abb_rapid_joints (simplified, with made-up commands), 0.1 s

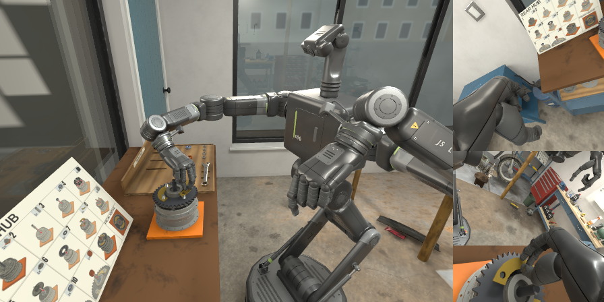R joints 92 16 -91 51 136 -85 -92, 527 -28 156, -1 16 -99, -54 83 14, 1, tips 14 38 124, 24 56 126, 6 51 124, -10 43 56, -22 42 51. L joints 78 85 -41 126 87 -91 39, 361 360 300, 0 -1 -100, -100 1 0, 33, tips 15 -14 124, 15 -80 125, 6 -43 74, -10 -40 66, -21 -39 60. Torso joints 315. Base. Camera 672 671 617, -35 -83 -43, -92 39 0
T_ROB_R: MoveAbsJ [91.8,16.2,-90.8,50.9,136.0,-85.1,-92.2], v10, fine, tool0;
T_ROB_R: g_MoveTo 0.5;
T_ROB_R: Set_thumb [14.1,37.9,123.6];
T_ROB_R: Set_index [24.2,55.6,125.8];
T_ROB_R: Set_middle [6.4,51.3,124.0];
T_ROB_R: Set_ring [-10.2,43.1,56.1];
T_ROB_R: Set_little [-21.8,41.5,50.8];
T_ROB_L: MoveAbsJ [78.5,85.0,-40.7,125.5,86.9,-91.3,38.6], v10, fine, tool0;
T_ROB_L: g_MoveTo 32.9;
T_ROB_L: Set_thumb [14.9,-13.6,124.2];
T_ROB_L: Set_index [15.0,-80.1,125.0];
T_ROB_L: Set_middle [6.4,-43.1,74.3];
T_ROB_L: Set_ring [-10.2,-39.9,65.5];
T_ROB_L: Set_little [-21.3,-38.6,60.0];
Set_torso [315.0];
Set_base [0.0,0.0,0.0];

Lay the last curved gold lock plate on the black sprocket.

T_ROB_R: MoveAbsJ [91.5,16.1,-90.8,50.7,135.8,-85.0,-92.4], v20, fine, tool0;
T_ROB_R: g_MoveTo 0.3;
T_ROB_R: Set_thumb [15.3,43.0,122.2];
T_ROB_R: Set_index [22.5,49.5,123.9];
T_ROB_R: Set_middle [6.4,51.2,124.0];
T_ROB_R: Set_ring [-10.3,43.4,56.0];
T_ROB_R: Set_little [-21.4,41.5,50.7];
T_ROB_L: g_MoveTo 32.7;
T_ROB_L: Set_thumb [14.3,-13.4,124.4];
T_ROB_L: Set_middle [6.5,-42.8,73.9];
T_ROB_L: Set_ring [-10.3,-40.1,65.6];
T_ROB_L: Set_little [-20.9,-38.6,59.8];
Set_base [0.0,0.1,0.0];
